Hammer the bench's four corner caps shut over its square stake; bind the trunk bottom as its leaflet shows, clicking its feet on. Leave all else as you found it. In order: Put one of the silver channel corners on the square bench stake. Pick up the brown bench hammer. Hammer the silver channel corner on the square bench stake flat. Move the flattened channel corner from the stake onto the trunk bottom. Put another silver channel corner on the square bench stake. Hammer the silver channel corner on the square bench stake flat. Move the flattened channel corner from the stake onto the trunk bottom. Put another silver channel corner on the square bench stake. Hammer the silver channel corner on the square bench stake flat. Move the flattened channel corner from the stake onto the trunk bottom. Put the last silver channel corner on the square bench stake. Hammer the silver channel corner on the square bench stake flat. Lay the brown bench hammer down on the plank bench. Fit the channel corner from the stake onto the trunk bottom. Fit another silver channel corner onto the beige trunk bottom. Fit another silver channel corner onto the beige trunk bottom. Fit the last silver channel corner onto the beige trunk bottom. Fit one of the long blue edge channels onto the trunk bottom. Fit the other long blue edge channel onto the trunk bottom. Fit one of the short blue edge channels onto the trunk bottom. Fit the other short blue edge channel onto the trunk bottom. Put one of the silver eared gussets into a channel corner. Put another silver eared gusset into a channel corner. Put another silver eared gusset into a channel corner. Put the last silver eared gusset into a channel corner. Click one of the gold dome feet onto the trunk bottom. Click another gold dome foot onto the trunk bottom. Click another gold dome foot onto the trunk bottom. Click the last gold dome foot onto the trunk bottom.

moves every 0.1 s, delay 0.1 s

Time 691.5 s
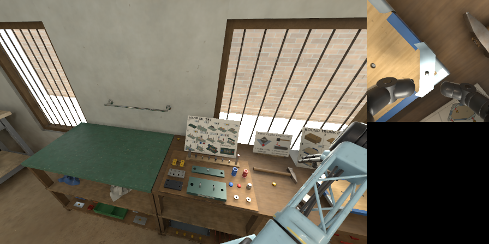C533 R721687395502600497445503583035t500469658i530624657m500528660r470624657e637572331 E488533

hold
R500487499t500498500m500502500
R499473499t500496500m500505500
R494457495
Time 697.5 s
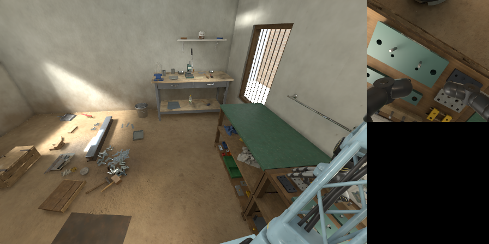C533 R669668353502600496445504583044t500466658i530624657m500533660r470624657e600522301 E488534

B467500496
B459500496
B451500496
B444500497
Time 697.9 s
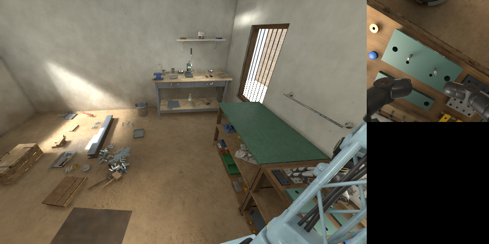C533 R669668353502600496445504583044t500466658i530624657m500533660r470624657e600522301 E488533

B439500497
B434501496
B430501497
B427501499
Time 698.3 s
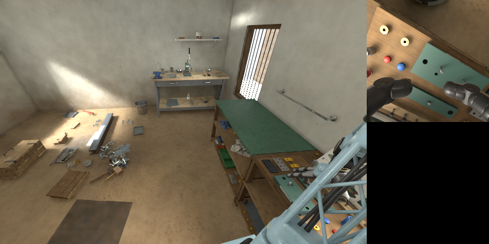C533 R669668353502600496445504583044t500466658i530624657m500533660r470624657e600522301 E488534

B426500500
B425500499
B426501499
B428501499
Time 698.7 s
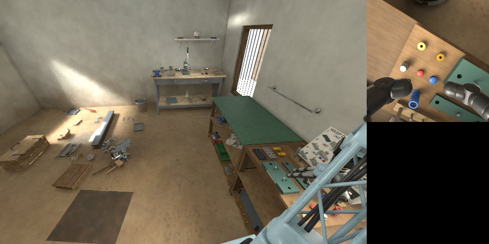C533 R669667353502600497445504583044t500466658i530624657m500533660r470624657e599522305 E488533

B431500501
B435500502
B440500500
B446500500
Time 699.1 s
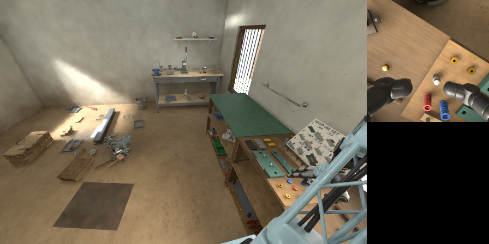C533 R669667353502600497445504583044t500466658i530624657m500533660r470624657e600522301 E488533

R500500501 B453500500
B460500500
B468500500
B477500500
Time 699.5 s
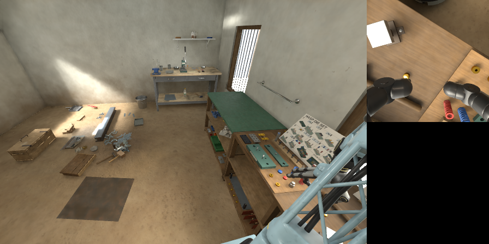C533 R669667353502600497445504583044t500466658i530624657m500533660r470624657e600522301 E488533

B487500500
B495500500
B499500496
B500500490
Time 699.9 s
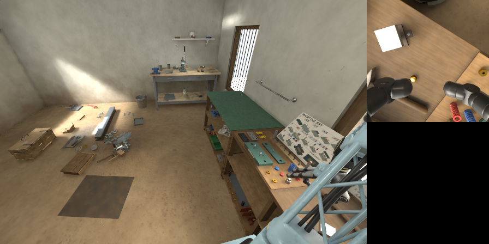C533 R669667353502600497445504583044t500466658i530624657m500533660r470624657e600522301 E488533

B500500482
B501500474
R500500499 B501500466
B500500459
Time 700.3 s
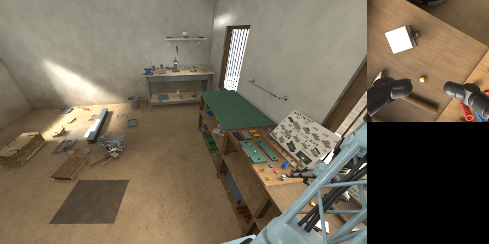C533 R669668353502600496445504583044t500466658i530624657m500533660r470624657e600522301 E488533

B500500453
R501499499 B500500447
B500500441
B500500435
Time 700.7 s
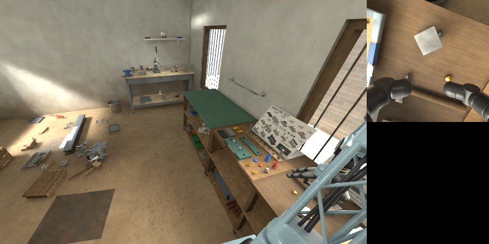C533 R669667352502600496445504583044t500466658i530624657m500533660r470624657e600522301 E488533

R500500499 B500500431
B500500427
B500500423
B500500420
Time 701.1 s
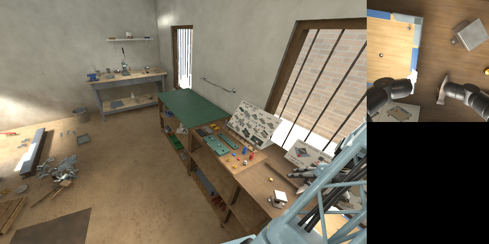C533 R669667352502600497445504583044t500466658i530624657m500533660r470624657e600522301 E488533

B500500419
B500500417
R500500499 B499500416
B499500416
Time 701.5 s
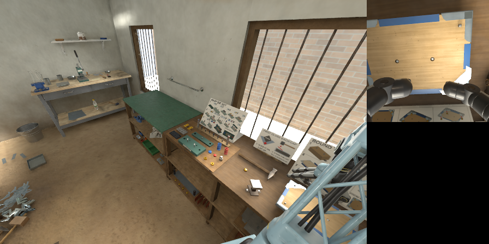C533 R670667352502600496445504583044t500466658i530624657m500533660r470624657e600522301 E488533

B500500417
B500500418
R500500501 B500500421
B500500423
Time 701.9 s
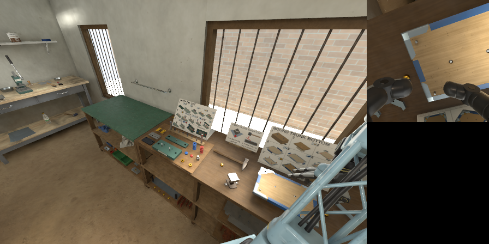C533 R670667352501600497445504583044t500466658i530624657m500533660r470624657e600522301 E488533

B500500426
B500500431
B500500436
B500500440
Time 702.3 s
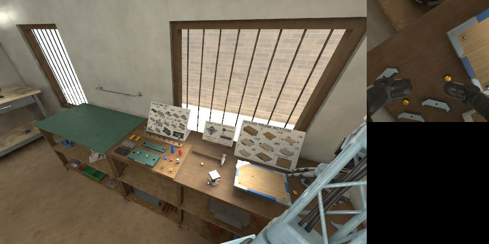C533 R670668352501600497445504583044t500466658i530624657m500533660r470624657e600523301 E488533

R499500501 B500500446
B500500452
B500500459
B500500466
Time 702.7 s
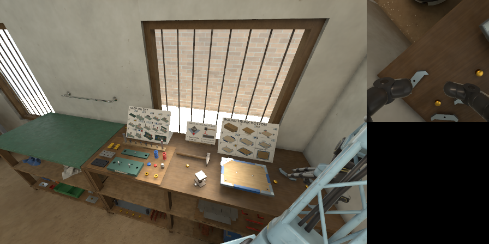C533 R669668352502600497445504583044t500466658i530624657m500533660r470624657e599522302 E488533

B500500473
B500500480
R499499501 B500500488
hold
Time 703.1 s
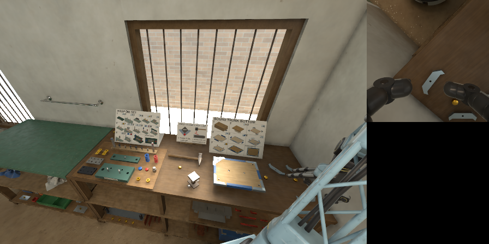C533 R669667353501600497445504583044t500466658i530624657m500533660r470624657e600522301 E488533

R499500501
hold
hold
hold
R504494504500503500500
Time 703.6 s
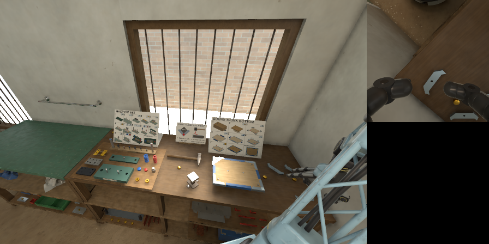C533 R669668353502600497445504583044t500466658i530624657m500533660r470624657e600522301 E488533

R510488510500507500500
R519490519501514500500
R526498526501520500500
R529512528501527500500
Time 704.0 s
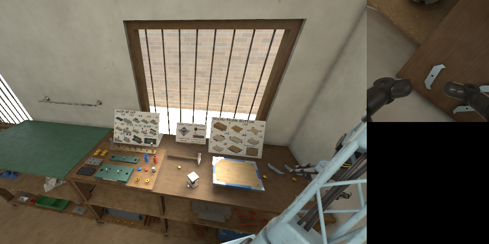C533 R675664358501600497457503590044t500466658i530624657m500533660r470624657e603525305 E488533

R527525527502532500500
R521539520502532500500
R514549513502529499500
R506554506501518499500
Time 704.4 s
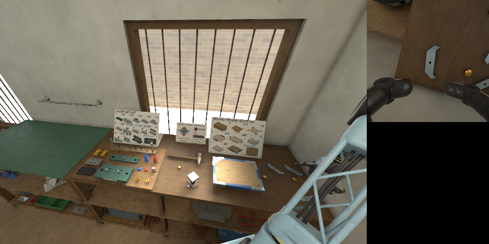C533 R684676368499600499499501600044t500466658i530625657m500533660r470624657e612536317 E488533

R502551502501507499500
R501540500501501499500
R500529499
R499515499
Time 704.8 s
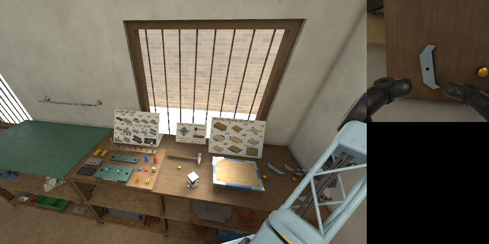C533 R686695369499600500511500599044t500466658i530625657m500533660r470624657e619545323 E488533

hold
hold
hold
R502511500
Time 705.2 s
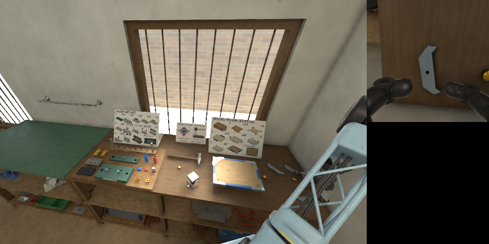C533 R686697369500600500510500599044t500466658i530625657m500533660r470624657e620545323 E488533

R504522500
R505529499
R505526499
R503520499
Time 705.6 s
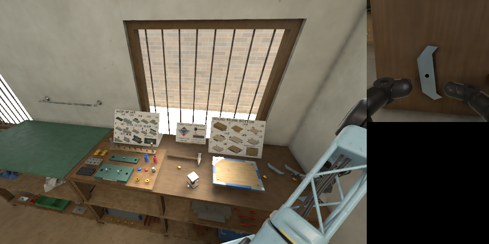C533 R687706369500600500510500599044t500466658i530625657m500533660r470624657e624552326 E488533

R502515501
R500512500
R500510500
R500506499
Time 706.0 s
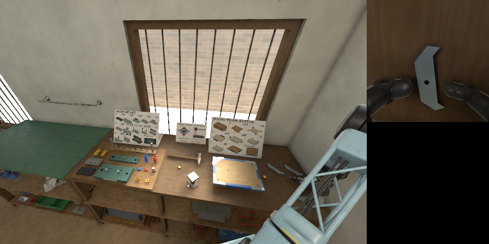C533 R688712369500600500510500599044t500466658i530625657m500533660r470624657e626554327 E488533

Rt500498500m500499500
Rt500502500m500495500
Rt500506500m500492500
Rt500509500m500490500
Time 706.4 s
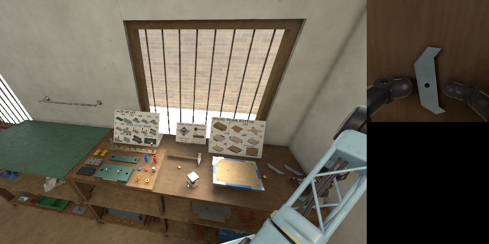C533 R688713369500600500510500599043t500465658i530625657m500531660r470624657e627555327 E488533

Rt500511500m500489500
Rt500510500m500495500
Rt500508500m500495500
Rt500496499m500499499
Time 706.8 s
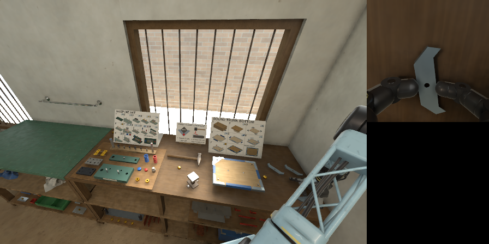C533 R688713369500600500510500599022t500476658i530625657m500521660r470624657e627555327 E488533

Rt500496499i500494505m500495498r500496504
Ri500493506r500493506
Rt500502499i500492506m500495499r500492506
Ri500492506r500492506
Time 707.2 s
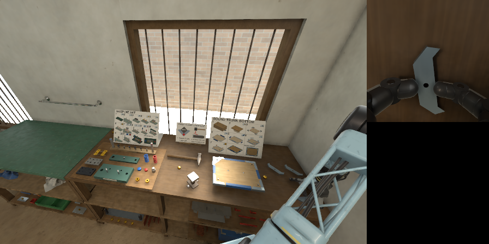C533 R688713369500600500510500599020t500474657i530619661m500517659r470620661e627555327 E488533

Rt500504499i500492506m500496500r500492506
Ri500492505m500496499r500492505
R500500500i500492505r500492505
R500497500i500492505m500496498r500492505
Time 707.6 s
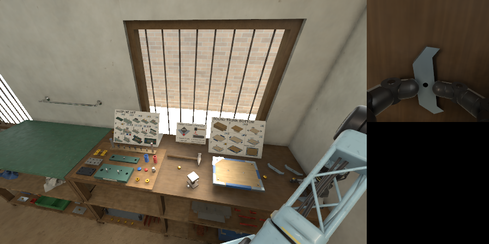C533 R688713369500600500510500599018t500475657i530611668m500517660r470611667e627555327 E488533

R500493499i500492505r500493504
R500490499i500492505r500493504
R500487500r500495503
R500480500
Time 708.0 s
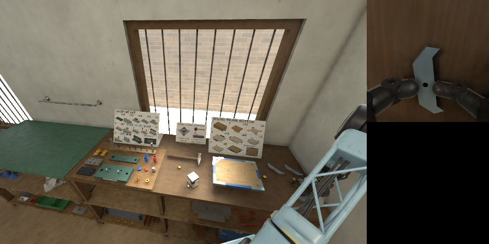C533 R688710369500600500510500599018t500475658i530602673m500517660r470603672e626553326 E488533

R499471501
R496459503500498500500
R490451507500494500500
R479451514500484500500
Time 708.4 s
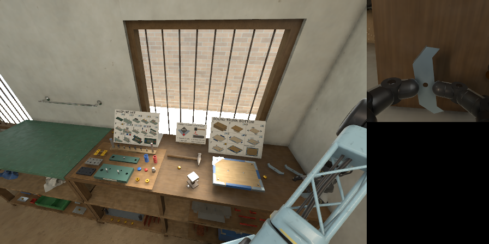C533 R687697370500600500508500600018t500475658i530600674m500517659r470600674e618544322 E488533

R469458521499474501500
R461472526499468501500
R458484529500466501500
R457494528500465501500
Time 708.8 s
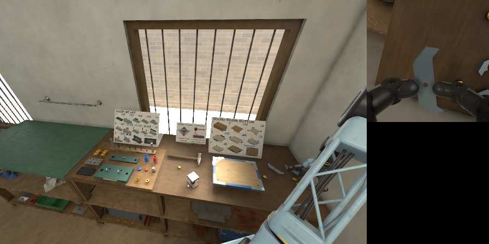C533 R674682378500600500471500596018t500475658i530600674m500517659r470600674e610535319 E488533

R459498528500464500500
R459501527500464500500
R460500527500465501500
R461499526500465501500
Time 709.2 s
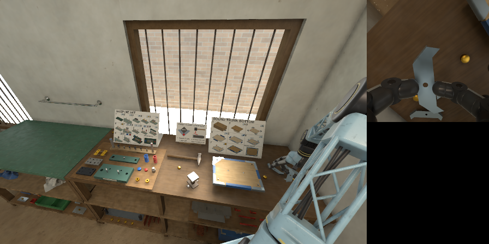C533 R656681389501600500428500569018t500475658i530600674m500517659r470600674e606534320 E488533

R461500526500465501500
R460500526500465501500
R460500527500465501500
R460500527500465500500
